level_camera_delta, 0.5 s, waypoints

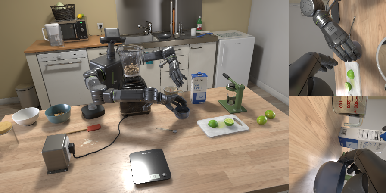R 172 666 1103, 73 63 -25, 33 0 94, 79, tips 15 2 125, 21 95 125, 4 96 125, -12 90 122, -27 91 108. L 203 554 1266, 64 69 -34, 47 0 88, 96, tips 15 12 123, 22 -105 124, 4 -106 125, -13 -107 122, -28 -105 102. Camera 1628, -2 45 89, 100 5 0

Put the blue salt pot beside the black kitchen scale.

R460499469500501500485t500528499i499482501m500488500r500501500l500501500 L500500500t500500500i500500500m500500500r500500500l500500500
